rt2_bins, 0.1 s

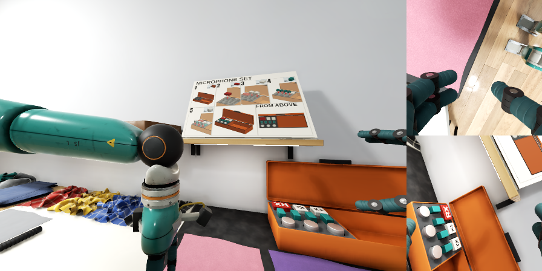R 540 -226 286, 85 48 -20, 39 -33 86, 126, tips 0 -75 146, 12 74 147, -12 74 147. L 389 146 100, -1 0 -100, -94 -34 1, 37, tips 0 28 145, 12 -27 147, -12 -26 146. Base. Head 15 0. Camera 195 23 352, 97 26 0, 26 -97 0

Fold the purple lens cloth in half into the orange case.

0 125 126 121 122 137 126 0 128 128 128 128 128 128 128 128 128 128 128 128 128 128 128 180 128 128 128 128 128 128 128 128 128 128 128 128 128 128
